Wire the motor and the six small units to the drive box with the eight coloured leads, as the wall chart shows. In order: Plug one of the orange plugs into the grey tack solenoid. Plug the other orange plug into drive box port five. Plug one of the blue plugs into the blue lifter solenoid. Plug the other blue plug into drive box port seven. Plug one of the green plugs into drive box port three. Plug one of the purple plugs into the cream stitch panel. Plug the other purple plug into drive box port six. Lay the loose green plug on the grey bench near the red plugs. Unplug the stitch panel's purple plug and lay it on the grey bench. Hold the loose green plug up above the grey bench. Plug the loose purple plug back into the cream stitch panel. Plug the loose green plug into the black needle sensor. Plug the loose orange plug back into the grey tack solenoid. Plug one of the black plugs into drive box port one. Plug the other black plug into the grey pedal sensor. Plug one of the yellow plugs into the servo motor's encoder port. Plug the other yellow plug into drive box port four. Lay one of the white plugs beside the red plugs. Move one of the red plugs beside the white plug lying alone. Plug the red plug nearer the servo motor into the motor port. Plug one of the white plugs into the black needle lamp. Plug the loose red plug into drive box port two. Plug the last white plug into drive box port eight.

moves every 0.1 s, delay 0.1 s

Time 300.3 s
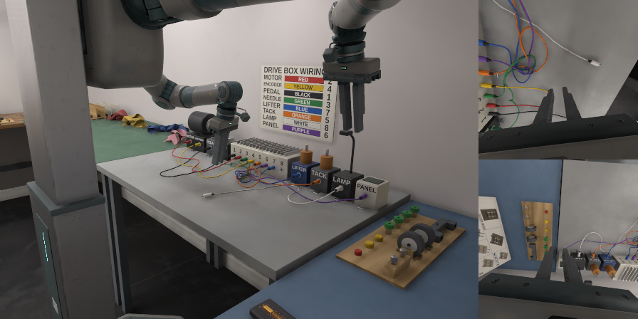C516 R572544468518597514440499580022e544467375 L478594555481598507467501406023e425539603

L485503439499437500500e490539458
L486507441500446500500e493528467
L488511447500457500500e498516479
L490511458500471500500e503505491
L492509470499481500500e505498499
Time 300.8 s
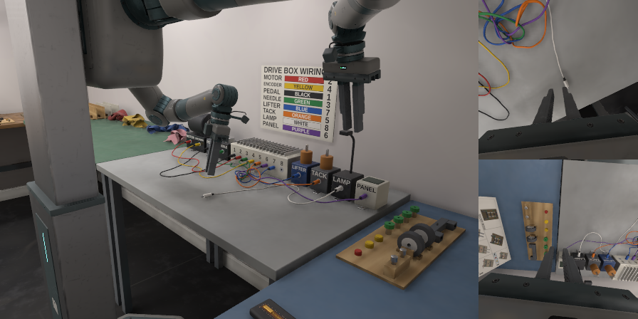C516 R572544468518597514440499580022e544467376 L474596534481598493534500406023e423550591

L495505483499490500500e505496502
Le503497502
hold
L498500499
hold
L499499499500500500500
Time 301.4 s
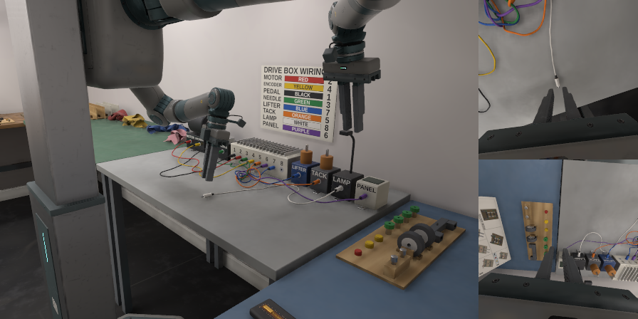C516 R572544468518597514440500580022e544467376 L473598528482598490546499411023e424549591

L499499500
L499503500500498500500e501498502
L500511501500495500500e500495506
L501521502500492500500e500492511
L501529503500491500500e501490513
L501532503500492500500e499495509
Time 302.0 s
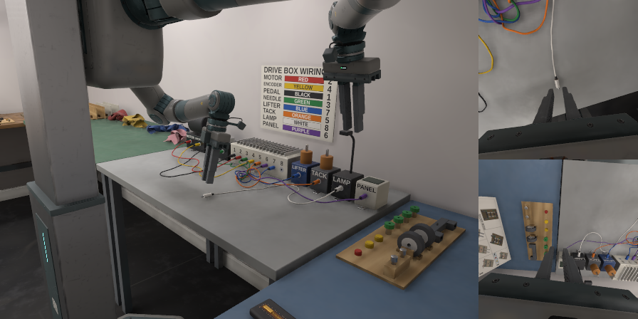C516 R572544468518597514440499580022e544466376 L473602528482598489550500413023e424548592

L500529502500494500500e497500503
L500523501
L499515500
L499510500
hold
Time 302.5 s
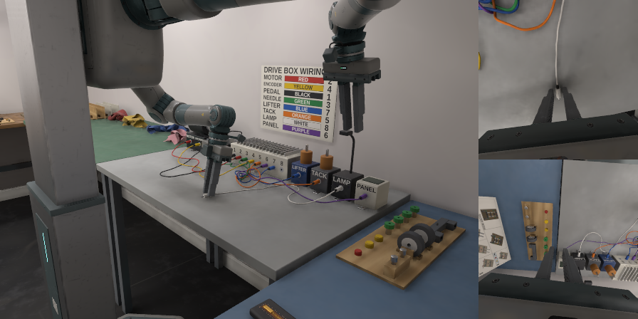C516 R572544468518597514440500580022e544467376 L474613529482598488556500417023e423548594

hold
hold
L499500500500500499477
hold
hold
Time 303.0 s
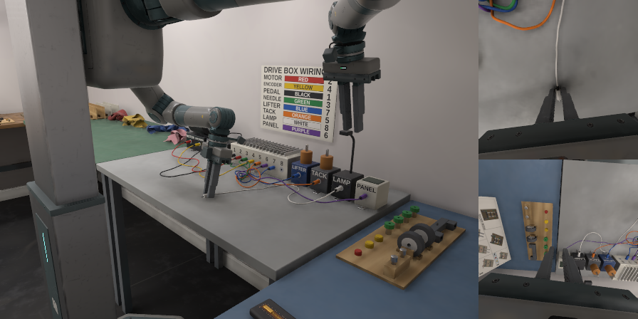C516 R572544468518597514440499580022e544467376 L474614529483598488556500417013e422548594

hold
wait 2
L501489501499500500500
L504476503499501501500
L510459507499506501500
L515451511500515501500e538463517
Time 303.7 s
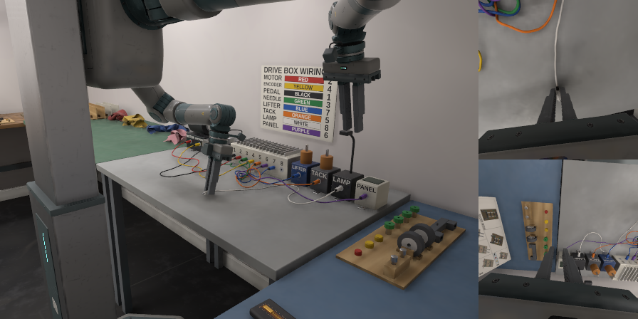C516 R572544468518597514440499580022e544467376 L475610529483598487556499417013e423547595

L523457516500531501500e551452516
L530470521501546502500
L534483523501557502500
L536490524501561501500
L535493524500562501500
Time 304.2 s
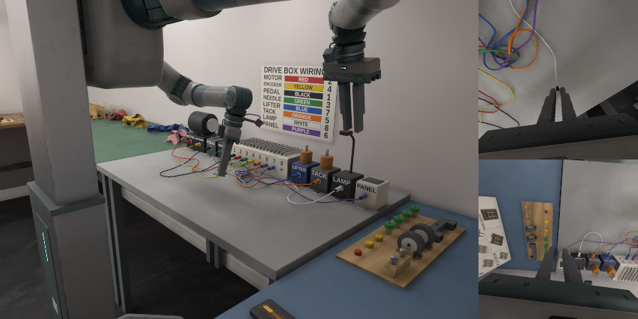C516 R572544468518597514440500580022e544467376 L486596536477597499505501400013e441531599

L535494525500563500500
L535494525501563500500
L536494525501563500500
L536494524501563500500
L536494524501563500500
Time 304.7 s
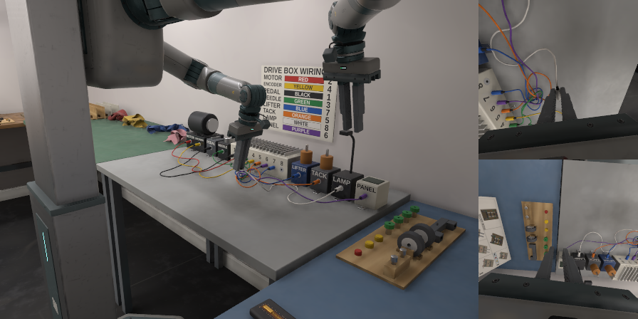C516 R572544468518597514440500580022e544467376 L501594547484597519425501434013e456515598

L535495524500563500500e508474508
L535495524500564500500e502477512
L535495524500564500500
L536495524501563499500
L538501525501562499500
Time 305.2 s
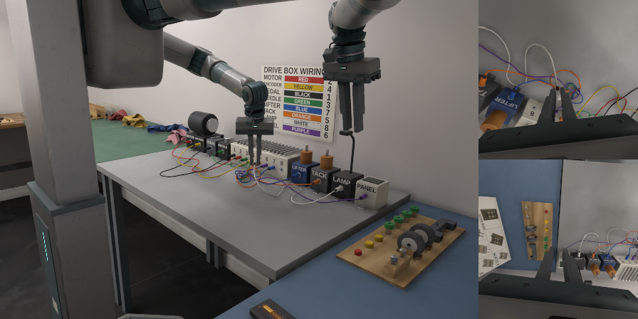C516 R572544468518597514440500580022e544467376 L516593556505597524402501518013e460503601

L538509526501558500500
L534522525500543500500
L527531522500526500500
L518531515500512499500
L511524510
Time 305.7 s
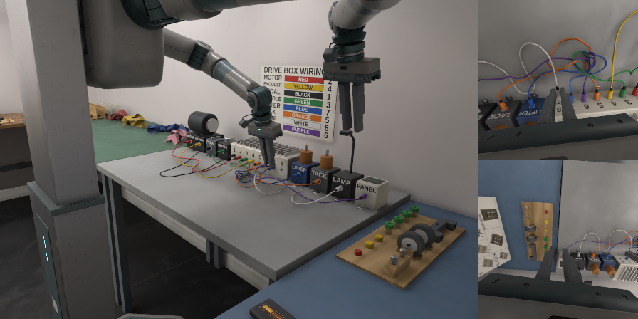C516 R572544468518597514440500580022e544467375 L531601567519597517433500574013e459499605

L505514505
hold
hold
hold
hold
L499499500
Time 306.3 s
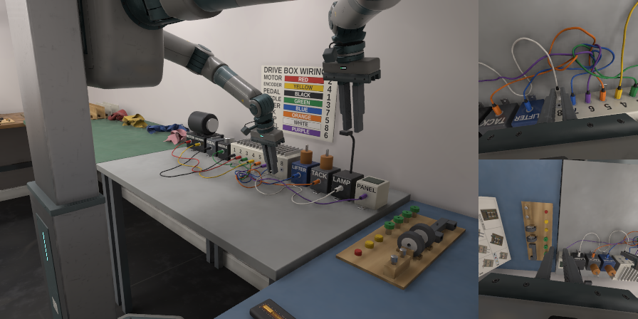C516 R572544468518597514440499580022e544467375 L532605568520597517434501575013e459501604

L502500501
L504501501
L505501502
L505501503
L505500503
L504499504
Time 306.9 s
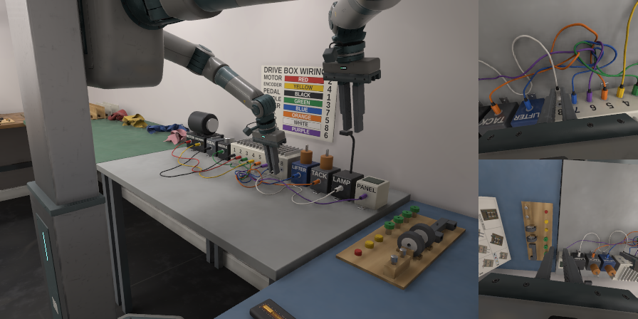C516 R572544468518597514440499580022e544467375 L534606569519597517434500575013e459502603

L504499504
L504499505
L504499504500500500500
L504499504
L504499505
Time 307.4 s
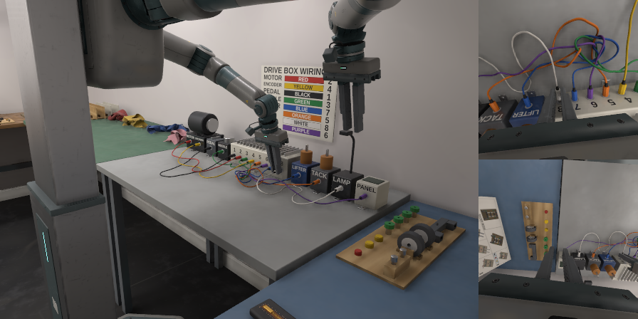C516 R572544468518597514440500580022e544467375 L536606570519597517434500575013e460502602

L505499506
L506499507
L507499508
L508499508
L508500508
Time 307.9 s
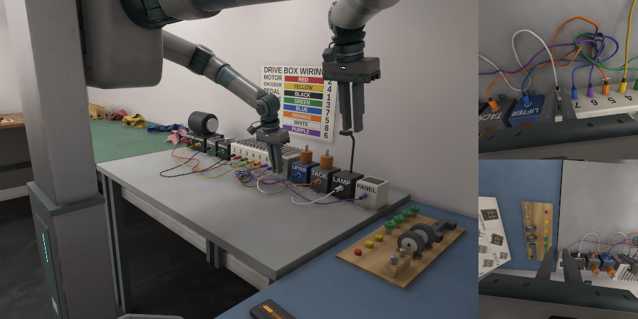C516 R572544468518597514440499580022e544467376 L537606571518597516434500575013e461502601

hold
L499500501500500499500
hold
hold
hold
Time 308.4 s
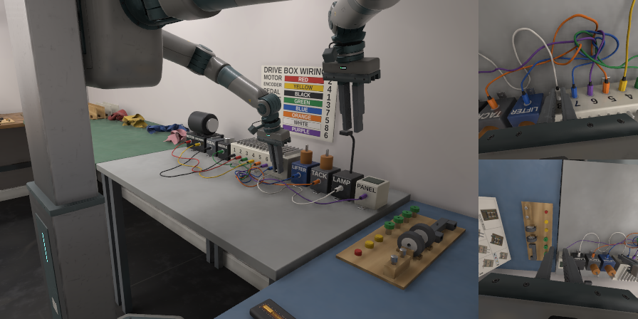C516 R572544468518597514440499580022e544467376 L538606572518597516433500575013e461502601

hold
hold
L499500501501500499500
L499500501501500499510
hold
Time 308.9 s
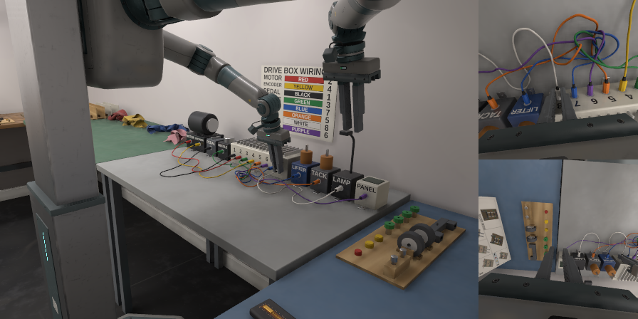C516 R572544468518597514440499580022e544467376 L538606572519597516433500575013e460502601

hold
hold
L497497499
L492489495
L485480490
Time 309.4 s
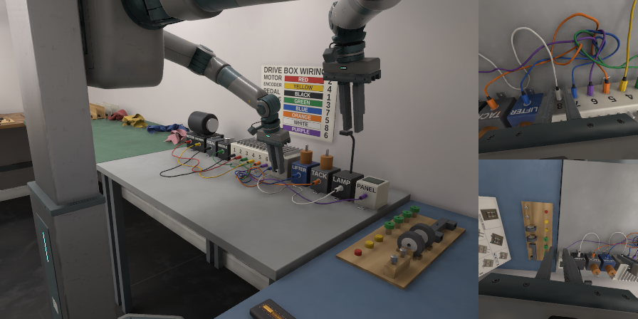C516 R572544468518597514440499580022e544467375 L538606572519597517434500575023e460502601

L473468488
L461460490
L448459503
L438462518500499501500
L432466531
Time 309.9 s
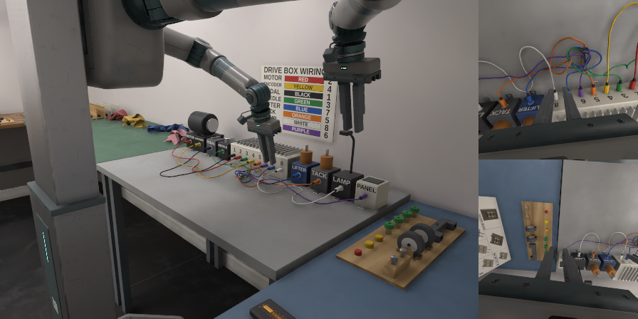C516 R572544468518597514440499580022e544467375 L527594569520597517434501575023e456494610

L430469537499498502500
L430470540
L430471540499498502500
L429471540
L429471540
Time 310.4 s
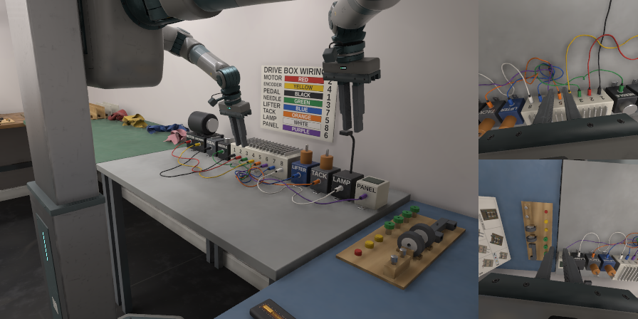C516 R572544468518597514439499580022e544467375 L500581583519597517432501573023e433483629

L429471540500498501500e424473530
L429471540e420472525
L429471540500498501500e417471519
L430472539
L437474535
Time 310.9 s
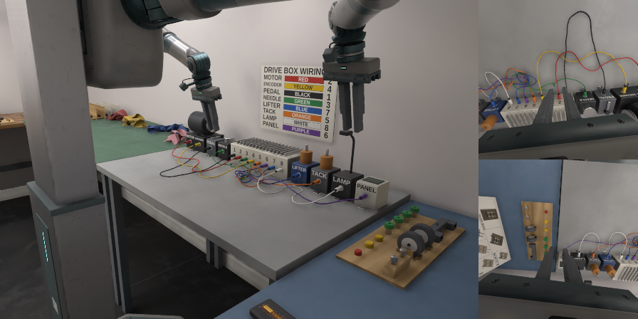C516 R572544468518597514440499580022e543467375 L469568601518597517431501572023e393470642

L446478530500499501500
L459484523500499501500
L472489516
L484493509
hold
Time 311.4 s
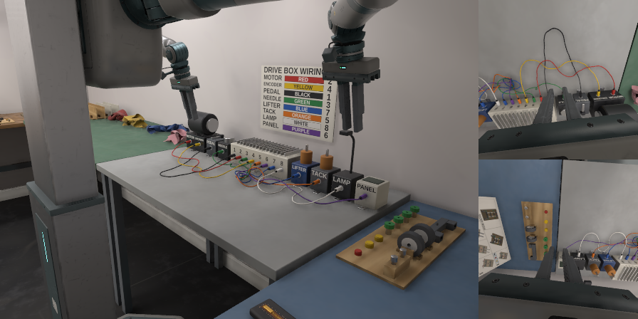C516 R572543468518597514440500580022e544466375 L451561611518597517430501571023e372466642

hold
hold
hold
hold
hold
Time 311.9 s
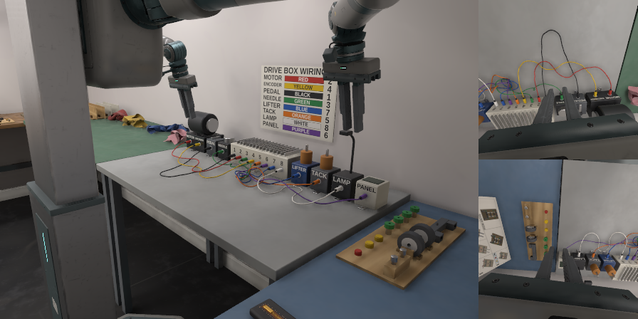C516 R572544468518597514440500580022e544466375 L449560612517597517430500571023e369466642

hold
hold
hold
hold
hold
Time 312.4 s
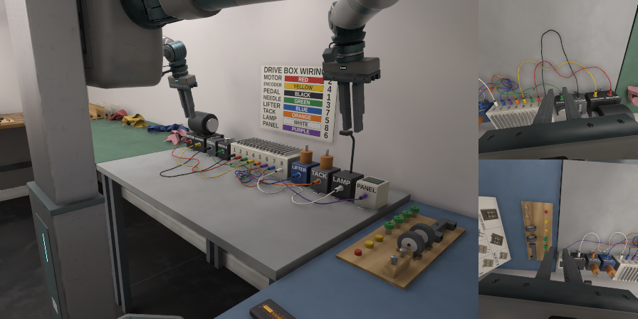C516 R572544468518597514440500580022e544466375 L449560612517597517430500571023e369466642

done
